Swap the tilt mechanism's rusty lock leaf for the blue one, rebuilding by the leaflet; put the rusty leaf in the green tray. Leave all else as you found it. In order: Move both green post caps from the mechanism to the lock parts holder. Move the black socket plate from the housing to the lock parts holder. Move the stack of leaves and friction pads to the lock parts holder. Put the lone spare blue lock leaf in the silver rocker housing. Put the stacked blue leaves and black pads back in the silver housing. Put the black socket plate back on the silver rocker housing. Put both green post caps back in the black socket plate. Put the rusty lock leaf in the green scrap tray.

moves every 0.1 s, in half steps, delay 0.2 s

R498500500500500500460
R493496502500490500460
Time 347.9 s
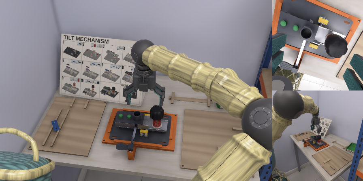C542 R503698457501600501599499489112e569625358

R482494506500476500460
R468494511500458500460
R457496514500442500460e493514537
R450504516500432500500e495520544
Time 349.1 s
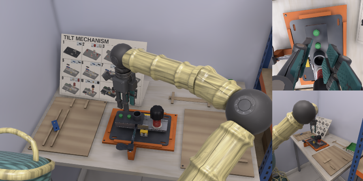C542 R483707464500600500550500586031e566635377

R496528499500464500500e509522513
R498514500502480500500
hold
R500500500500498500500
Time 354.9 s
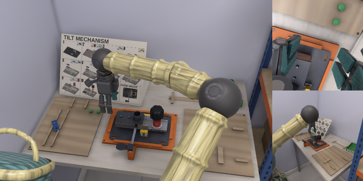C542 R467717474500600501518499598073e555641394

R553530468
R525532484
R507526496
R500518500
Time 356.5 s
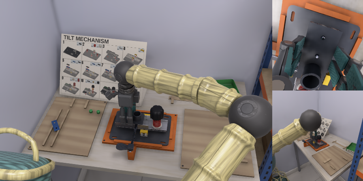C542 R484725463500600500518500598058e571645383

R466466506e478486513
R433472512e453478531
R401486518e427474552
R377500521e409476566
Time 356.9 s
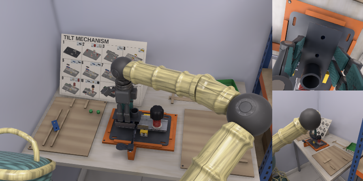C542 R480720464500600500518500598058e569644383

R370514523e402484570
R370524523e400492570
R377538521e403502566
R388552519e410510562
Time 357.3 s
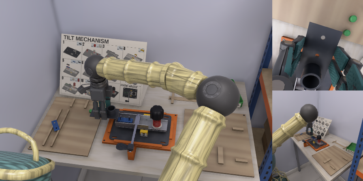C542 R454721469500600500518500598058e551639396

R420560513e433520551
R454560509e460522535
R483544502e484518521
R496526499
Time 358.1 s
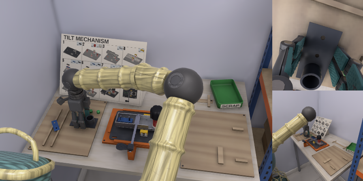C542 R432738472500600500518500598058e530644412

R500502500
hold
hold
hold
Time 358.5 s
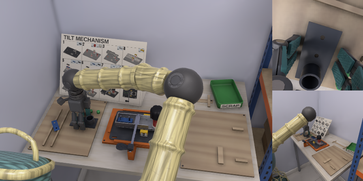C542 R432738472500600500518500598073e530644413

R500486500
R502468499
R519438497
R543414492499500498500e534472461
R580412485e565476446
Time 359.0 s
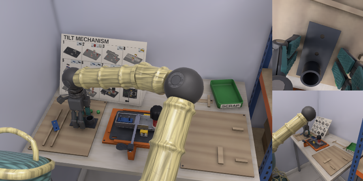C542 R432735472500600500518500598073e530642411

R612432481499500498460e586486435
R633454478499500498460e601496428
R638472475499500496460e602508429
R636490474e598516432
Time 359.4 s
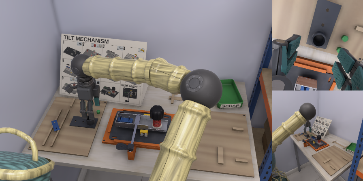C542 R448718470501600500518500598070e543637400

R626504476e586522437
R593518482499500498500e563522456
R558524490e537518476
R526518496e515510491
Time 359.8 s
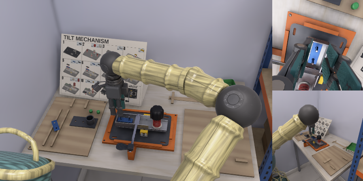C542 R477715464502600500518500598030e564640385

Re502504499
hold
hold
R496504499497500487495
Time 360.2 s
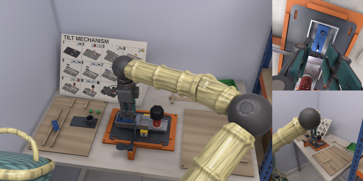C542 R485719463503600499518500598030e570643382

R496508501494500474500
R489512503493498461500
R487514501493498455500e405458548
R490512499494500459500e413466544
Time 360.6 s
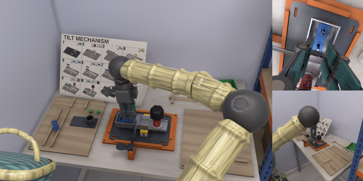C542 R485719463512599497518500598025e564640385

R494510500494500467500e432478534
R498514501496500483500
R498522500
R500524498
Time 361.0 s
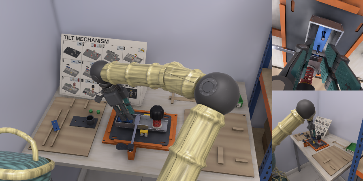C542 R483722464539592493518500598025e547632393

R500522498
R498518500
R500518502
R500522502
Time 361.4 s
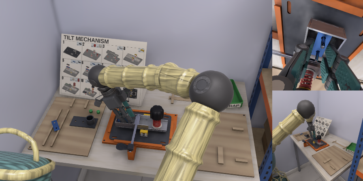C542 R483726463542591492518501598025e545633395

R500526502
R500528500
R502530500
R502528500
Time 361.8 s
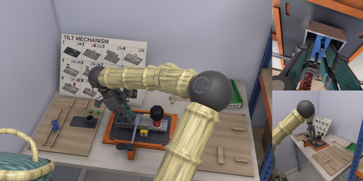C542 R483728463541591492518500598024e545634396

R502526500499500498490
R502526500499500498490
R502526500498500500490
hold
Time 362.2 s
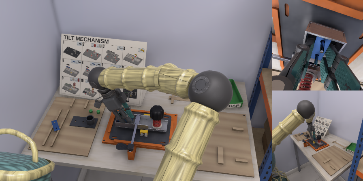C542 R482728464541591493518500598023e545634396

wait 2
R500512500e502508507
R500500500e501504502
R500494500e498498500
R500490500e498496500
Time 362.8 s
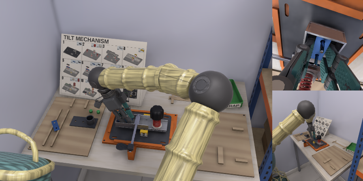C542 R482728464541591493518500598023e545634396

R498484500e496494499
R498476500e497492497
R498468500e496490493
R498464500499500496500e491486494
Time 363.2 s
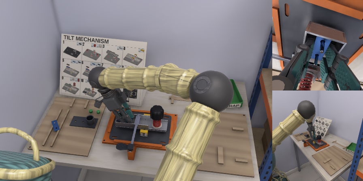C542 R483728464541591493518500598023e545634395

R494464500e489486495
R496472499
R500476500
R494474499
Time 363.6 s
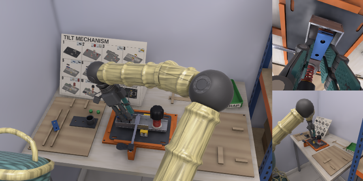C542 R482721464542590492518500598024e545632394

R473478493
R448484487
R414494480e447488524
R391504475e432492534
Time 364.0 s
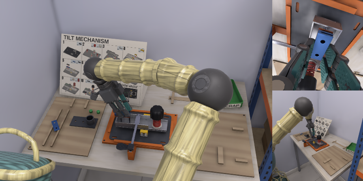C542 R479716463542591492518500598024e543629392

R385520473e420494538
R385530473e416498539
R391544475e419506542
R404556478e425514543
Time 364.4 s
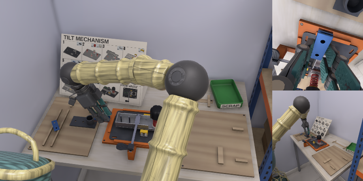C542 R456718457542590492518500598024e529627398

R436562486e446520536
R465558491e468522529
R487544495
R496528499
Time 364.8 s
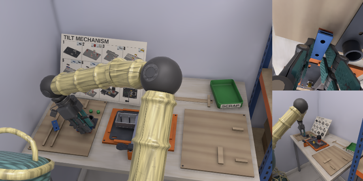C542 R439730453542590492518500598024e513629407

R500516500
R500510500500500500510
R500508500500500500506
hold
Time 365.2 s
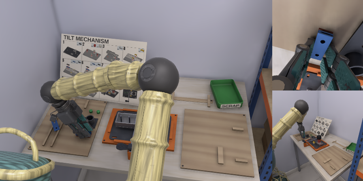C542 R438735453542591493518500598024e511631410

hold
hold
hold
R502490500
R498472501500504500500
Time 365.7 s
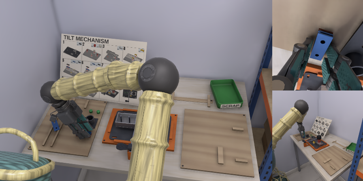C542 R437735453542591493518500598029e511631410

R482456506505520503500e497486487
R462452511510540509500e488484489
R439462520514554512500e470486495
R421474526515560514500e456490501
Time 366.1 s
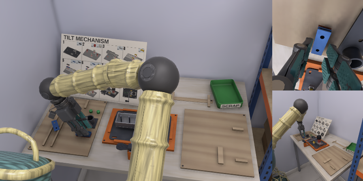C542 R436730454540591492524498597030e511629408

R410486529515562514500e450494504
R412494529517562515500e448494503
R417504527517560515500e451496504
R426510525515554514500
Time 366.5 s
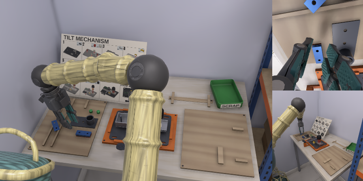C542 R420724459526596487563493577030e502627407

R448516518512540511500
R468518511508526508500
R486512505505514505500
hold
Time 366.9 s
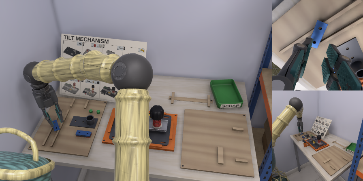C542 R405726464513599490588494547030e492626408

hold
hold
R502514499495498503500
R502530499492498506500
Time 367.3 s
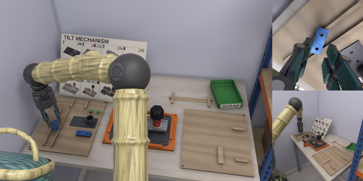C542 R403727464510599491591495541030e491626408

R504534501
R502528500e507516514
R499516498
R500510500
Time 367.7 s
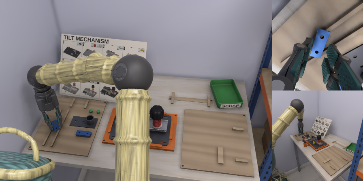C542 R404732464507599488591499542030e493629411

hold
hold
R500500500500500502470
R500500500
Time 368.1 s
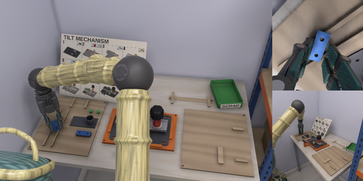C542 R404735464507599488591499542030e493631412

R500500500500500500500
hold
hold
hold
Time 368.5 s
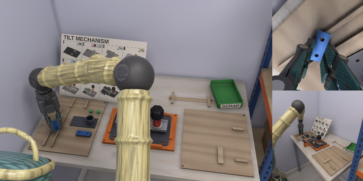C542 R404734464506599488591500542023e494631412

R500492498
R504478499500498500500
R525454500500486500500
R554436499500474500500
R587438497500464502500e587488472
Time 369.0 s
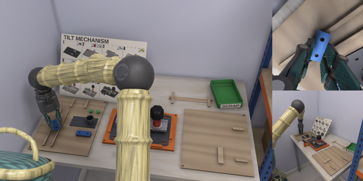C542 R404733464507599488590499543023e494630411

R614452498500460500500e608498472
R628468499500458500500e615504469
R628476499500456500500e614506467
R629482497500456500500e610512464
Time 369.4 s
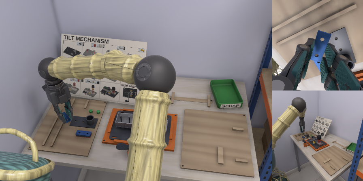C542 R422721464509599490577500563023e512627405

R630488500500458500500e611520462
R632494498500458500500e609528459
R630498498500458500500e604530456
R622504498500460498500e596534456
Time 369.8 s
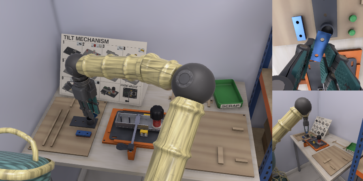C542 R449716464510599494553500585023e537630397

R610508499500464498500e584534459
R581514500499472498500e561528472
R551514501498482500500
R522510501500492498500
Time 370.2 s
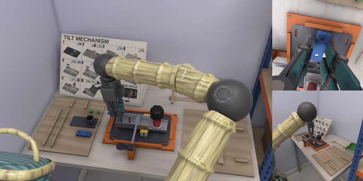C542 R476717463511599497526500596023e558637388

hold
hold
hold
R500502500
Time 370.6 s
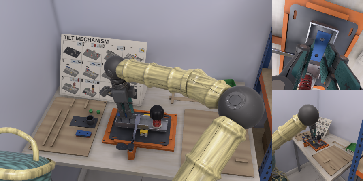C542 R483719464512599498518500598023e563639385

R500504500500500502500
R500508500
R500510500
R498512500
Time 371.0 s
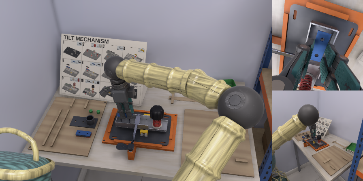C542 R483719464512599498518500598023e564640386

R498510500
R500510500
R500510500
R500510500
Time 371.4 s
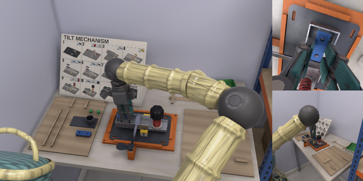C542 R483722464512599498518500598023e564640386

R498510500
R498510500
R500510500
R500510500
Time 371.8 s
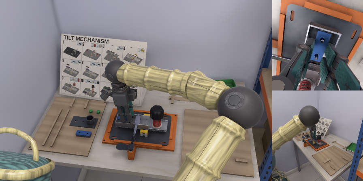C542 R483724464512599498518500598023e564641387

R500510500
R498510500500498500510
R498506500500498500504
R500502500500500500500
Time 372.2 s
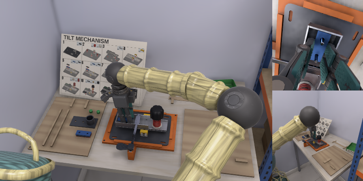C542 R483727464512599498518500598023e564642387

hold
hold
hold
hold
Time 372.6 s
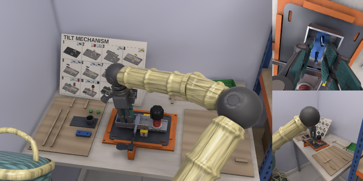C542 R483727464512599498518500598027e564642388

hold
R500486500e502502499
R500470500e501496494
R498460500e501490490
R492460500
R465466493
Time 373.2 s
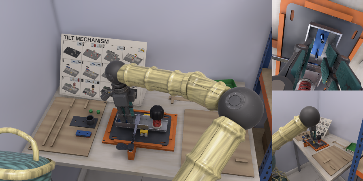C542 R483723464512599498518500598027e564642387

R430474484500500500505
R401486477e441472529
R387498474e431476538
R383512473e423480543
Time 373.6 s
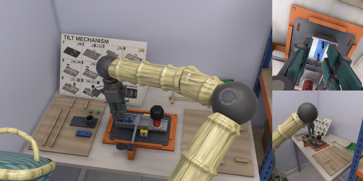C542 R473717461511599498518500598032e559637387

R383520473500500500500e419484544
R395530476e425492543
R414540480e437498538
R448542487e458506529
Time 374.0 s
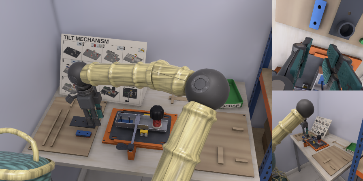C542 R448720455512599498518500598032e543632396

R475536494e481510520
R492522498e495508511
Re499504504
R498500500500500500500
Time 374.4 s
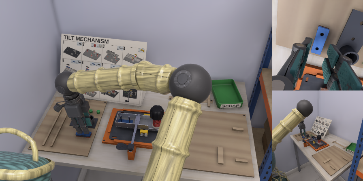C542 R438728453512599498518500598032e533632402

hold
R500502500
R502518500
R502532500500502500500
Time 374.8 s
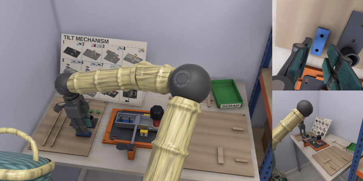C542 R437728453512599498518500598032e532633403

R500534500
R498528500
R498518500e502512509
R500508500
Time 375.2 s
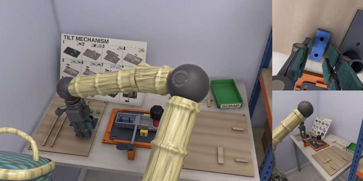C542 R438734453512599498518500598032e531634404

R502502500
hold
R498500500500500500468
hold
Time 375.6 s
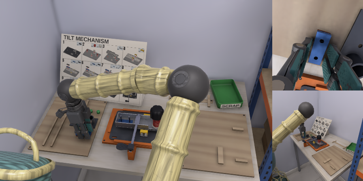C542 R438736453512599498518500598032e532636405

hold
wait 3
R500490498
R502476499
R516448504
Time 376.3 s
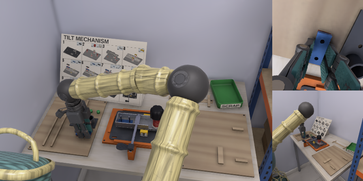C542 R438736453512599498518500598024e532636405

R535426509e535484468
R568426515e560492459
R599440523e574500453
R617460527e580510452
